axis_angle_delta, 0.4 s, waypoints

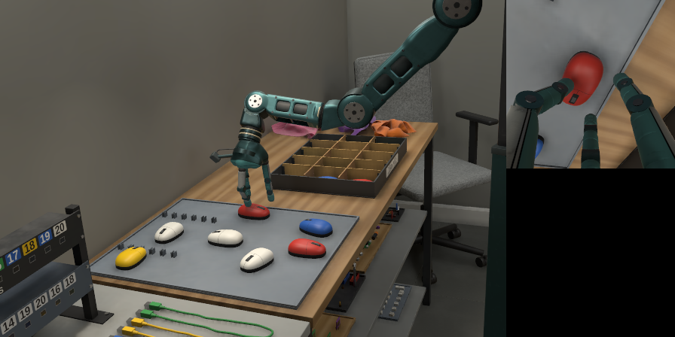R 525 259 64, 3 -9 -100, 19 -98 9, 62, tips 0 -33 158, 36 21 164, -38 22 164. Base. Camera -640 1422 701, 67 -67 -32, -72 -69 -7

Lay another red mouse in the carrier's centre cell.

position: 0.0 0.0 0.0; gripper: 6.7; thumb: 0.0 -0.8 -0.4; index: 0.0 0.0 0.1; middle: 0.0 0.0 0.0
base: 0.0 0.0 0.0
